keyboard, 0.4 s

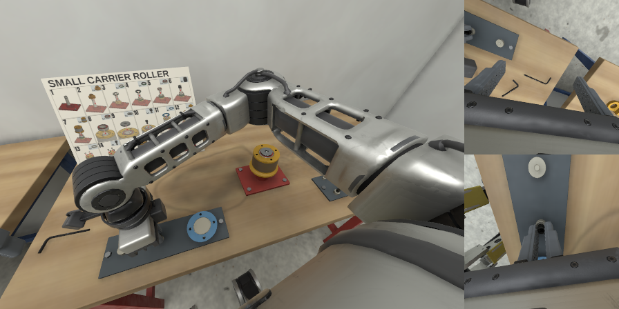R -176 388 126, 0 100 0, -44 0 90, 12. L -356 238 36, 0 100 0, -89 0 -45, 110. Base. Camera 421, 0 70 71, 100 0 0

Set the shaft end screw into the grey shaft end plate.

R> d25 r33 w17 x12 L> a4 f41 w69 e13 x46
